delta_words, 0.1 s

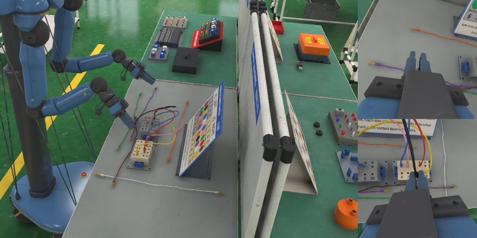R -147 1021 1435, 63 74 -22, -3 -26 -96, 8. L -83 1061 1917, 81 58 -9, -11 0 -99, 12. Base. Camera 1189, 3 56 83, 100 -6 0

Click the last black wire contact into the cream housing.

R right 6 down 35 away 13 tipaway 6 cw 2 tipright 7 close 8 L right 0 B500500500
